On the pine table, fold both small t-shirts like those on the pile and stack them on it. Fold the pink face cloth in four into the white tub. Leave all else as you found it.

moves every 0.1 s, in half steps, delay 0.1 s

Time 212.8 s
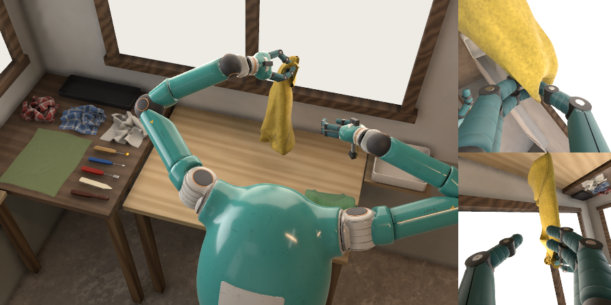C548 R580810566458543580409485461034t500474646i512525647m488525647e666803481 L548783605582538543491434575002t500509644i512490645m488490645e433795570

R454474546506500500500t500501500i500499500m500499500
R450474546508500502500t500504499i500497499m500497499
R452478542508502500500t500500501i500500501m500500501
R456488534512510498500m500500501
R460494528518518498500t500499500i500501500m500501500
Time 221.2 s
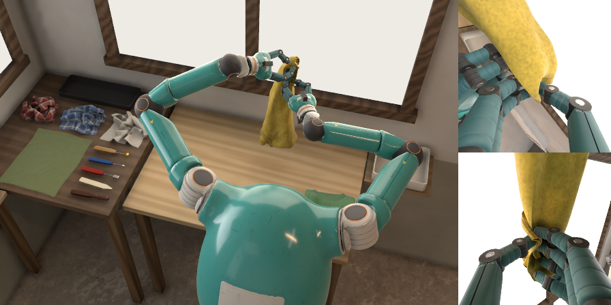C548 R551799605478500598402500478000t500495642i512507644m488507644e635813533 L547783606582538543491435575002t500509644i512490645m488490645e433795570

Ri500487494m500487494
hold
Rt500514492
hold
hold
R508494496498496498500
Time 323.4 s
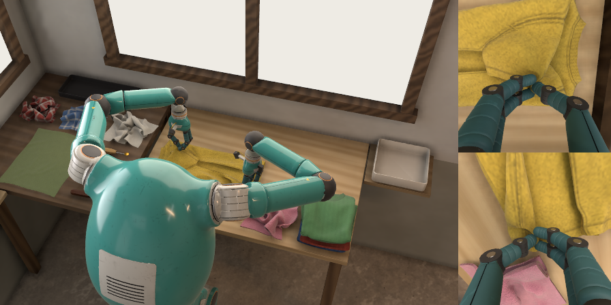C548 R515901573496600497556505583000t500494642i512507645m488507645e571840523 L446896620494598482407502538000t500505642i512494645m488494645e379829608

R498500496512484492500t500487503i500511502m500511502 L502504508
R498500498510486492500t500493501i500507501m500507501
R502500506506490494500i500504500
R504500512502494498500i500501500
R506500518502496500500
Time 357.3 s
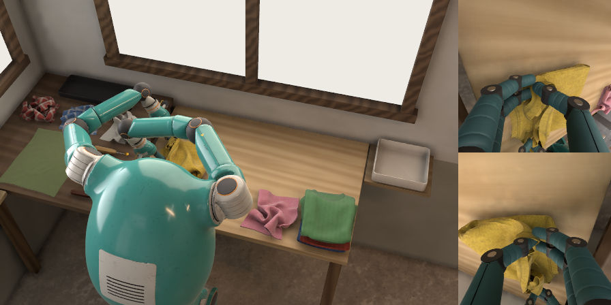C548 R427897596535594504409533527000t500496642i512505644m488506645e472821569 L438898634543588481584454471000t500505642i512493645m488492645e356847596

R500506504504500522500 L500504498514500532500
R500504502502500514500t500510495i500492497m500490495 L500502500510500520500t500490495i500509496m500509496
Rt500499500i500502500m500500499 Lt500501501i500499500m500500499
Rt500490502i500509502m500507501 L498498500t500509503i500494502m500494502
Rt500489503i500510503m500509501 Lt500510503i500492502m500493502
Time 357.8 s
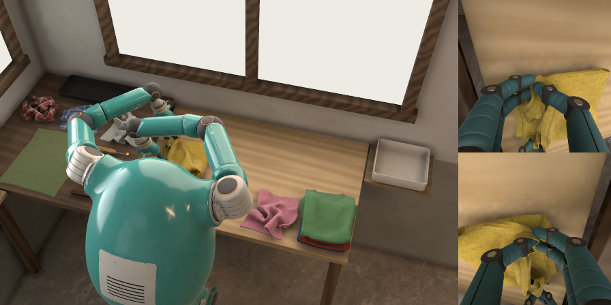C548 R426899596523597505406521527000t500495643i512506644m488507645e481822572 L438898634525596489591473468000t500506643i512492645m488491645e360843599

Rt500489503i500509503m500508502 Lt500510503
Ri500506501m500507501 Lt500507502i500494501m500495501
R500498500 Lt500504500
Rt500498500m500502500 Lt500502500
hold
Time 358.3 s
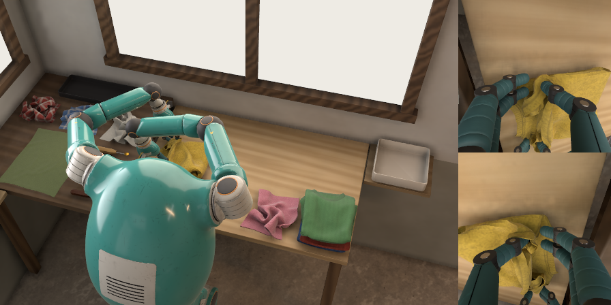C548 R426898596524597505406521527017t500483646i512516647m488517647e481822572 L438898634525596489591472468017t500518646i512484647m488484647e360843599

R500498502i500501500m500501500 L498498500i500499500m500499500
R496494502 L496494502e496490504
R494490502t500499500i500501500 L494490502t500501500i500499500m500499500
R492486502 L492486502
R494480502t500499500i500501500m500501500 L494480502500502500500i500499500m500499500
R506472498504500506500 L504470500502514504500t500501500
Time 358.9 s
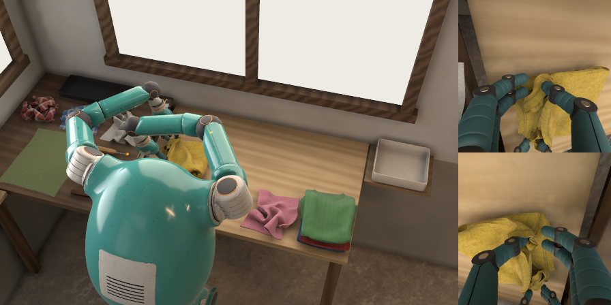C548 R425896597524597505406522527019t500481646i512518647m488518647e480821572 L437896634525596489591472468019t500519646i512482647m488483647e359841600

R524462494506500510500t500499500i500501500 L514462496506526506500t500501500i500499500m500498500
R538452490508502512500e576462512 L524454492506532508500
R544448488508502514500t500499500i500501500m500501500e578460510 L528448490506532508500t500501500i500499500
R546446486508500512500 L528446492506532506500
R544452486506500512500t500499500i500501500m500501500 L526450490506532506500t500501500i500499500
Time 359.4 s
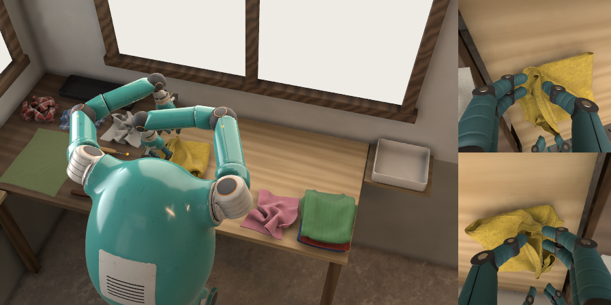C548 R433884594514598512405510529022t500480646i512519647m488519647e498811574 L441884633517598489581480445022t500520646i512481647m488481647e367834604

R538456490506502512500i500501500 L524456492506532508500
R532466492506502512500 L520466494504530508500
R518482494 L510482496502518504500
L502492500
R498500500500500500500 L498500500500502500500
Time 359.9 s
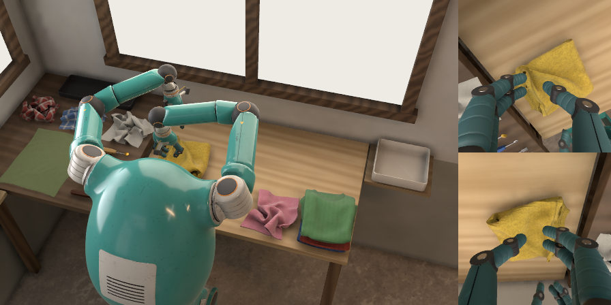C548 R440875592505598517405500530023t500479646i512520647m488519647e510808573 L446875631509599490567486427023t500521646i512481647m488481647e373829606

hold
hold
hold
hold
R502502500 L504502500500516498500
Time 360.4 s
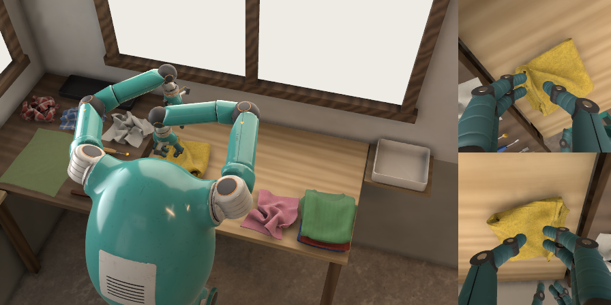C548 R440875592505598517405500530023t500479646i512520647m488519647e511808573 L446875631509599489567486427023t500521646i512480647m488481647e373829606

R506502500500498502500 L506502498498532498500
R510504500 L510502498498538498500
R510504500t500499500m500501500 L510502498498540496500t500501500i500499500m500499500
R510504500500500502500 L512504496498540496500
R512502500502498502500 L512504496498538496500
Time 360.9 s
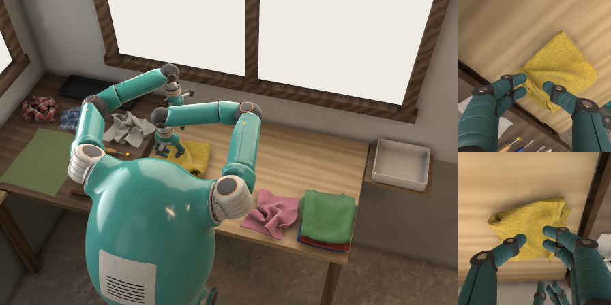C548 R442876592504599517404499529023t500479646i512520647m488520647e513808573 L447876631508599486545484412023t500521646i512480647m488480647e376829607

R514502500502498502500 L514504496498538498500
R516504500500498502500 L514504496498540498500
R516506500 L516504494498540496500
R516506500500500502500i500501500 L516504494498538496500
R516504500500498504500 L518504494500538496500e522492502
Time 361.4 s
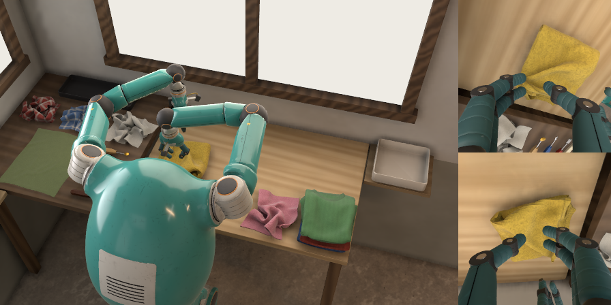C548 R445877592502598517404497528025t500478646i512520647m488520647e518809572 L451877629505598482510481402025t500522646i512480647m488480647e381830607

R516504500 L518504494500540498500
R518504500502498502500 L518504494498540498500
R518508500 L518508492498538496500
R518506500500500502500 L518506494498538496500
R518504500500500502500m500501500 L520506494498538498500
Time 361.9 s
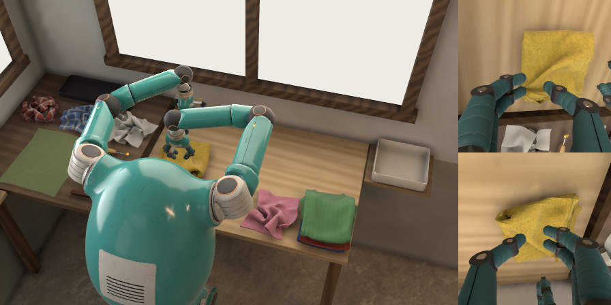C548 R450878592499598518404494526025t500478646i512521647m488520647e523810570 L456878627501598479474480406025t500522646i512480647m488480647e388829608

R518504500500498502500 L520506494498538498500
R520506500500498502500 L520506492498540496500
R520508500502498502500 L520506492498540496500
R518508500 L520506492498538496500
R518506500500500502500 L520506494498538498500
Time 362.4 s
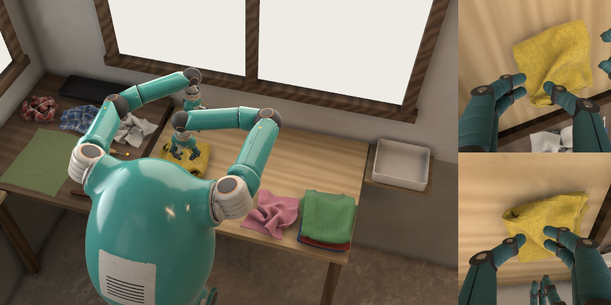C548 R455880592497598519403492525025t500478646i512521647m488521647e529811568 L461880625496597478441480422025t500522646i512480647m488480647e395829607

R518506500500498502500t500499500i500501500 L518506494498540498500t500501500i500499500m500499500
R518506500500498502500 L520506492498540496500
R518508500500498502500 L518508492500538496500
R518508500 L518508494500538496500
R516508500500500502500e520498492 L518508494498538498500
